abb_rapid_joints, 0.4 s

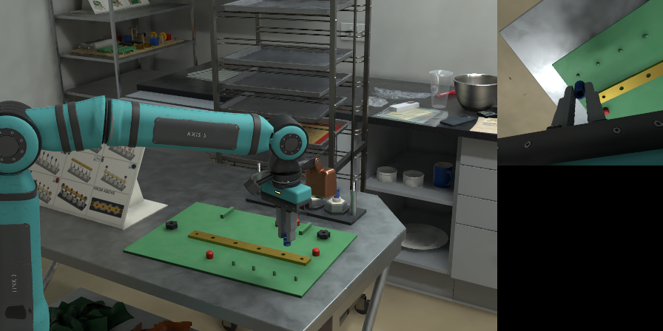R joints 20 -1 102 0 78 -28, 617 -198 129, 0 -1 -100, -15 99 -1, 16. Camera -188 -1311 799, 50 79 -35, 84 -55 -3
MoveAbsJ [19.5,-0.6,101.6,-0.3,78.5,-28.0], vmax, fine, tool0;
g_MoveTo 16.0;

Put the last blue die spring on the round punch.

MoveAbsJ [10.1,2.1,94.9,-0.1,82.6,-18.7], vmax, fine, tool0;
g_MoveTo 0.4;
